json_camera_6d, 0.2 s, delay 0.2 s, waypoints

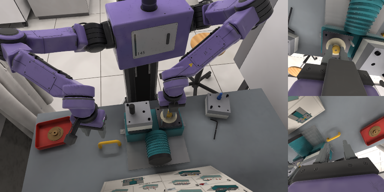R -167 126 683, 1 58 81, -99 -12 9, 44. L 101 68 796, 1 58 81, -99 11 -7, 25. Base. Camera 807, -1 -58 -81
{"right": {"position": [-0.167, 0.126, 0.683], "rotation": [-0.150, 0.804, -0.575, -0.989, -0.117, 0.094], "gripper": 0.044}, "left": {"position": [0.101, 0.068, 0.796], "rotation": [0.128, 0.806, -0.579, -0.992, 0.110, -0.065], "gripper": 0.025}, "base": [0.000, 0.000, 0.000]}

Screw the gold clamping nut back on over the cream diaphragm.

{"right": {"position": [-0.166, 0.125, 0.683], "rotation": [-0.152, 0.805, -0.573, -0.988, -0.113, 0.104], "gripper": 0.044}, "left": {"position": [0.101, 0.068, 0.795], "rotation": [-0.846, 0.439, -0.303, -0.534, -0.688, 0.492], "gripper": 0.000}, "base": [0.000, 0.000, 0.000]}
